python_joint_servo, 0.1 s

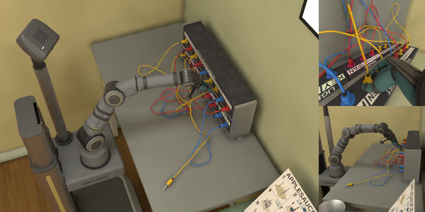R joints -15 26 -33 63 44 62 -135, 635 -20 170, 73 -32 -60, 5 91 -42, 18, tips 12 18 105, 13 61 105, 5 36 62. Torso joints 389. Base. Camera 9 -1135 1580, 20 61 -77, 94 -34 -2
arm.servo_j([-0.255, 0.460, -0.581, 1.108, 0.767, 1.082, -2.350])
arm.gripper.move(0.018)
arm.move_thumb(0.012, 0.018, 0.105)
arm.move_index(0.013, 0.061, 0.105)
arm.move_middle(0.005, 0.036, 0.062)
torso.move(0.389)
base.move(0.000, 0.000, 0.000)

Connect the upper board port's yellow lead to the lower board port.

arm.servo_j([-0.407, 0.287, -0.654, 1.271, 0.597, 0.999, -2.147])
arm.move_thumb(0.013, 0.018, 0.105)
arm.move_index(0.013, 0.061, 0.106)
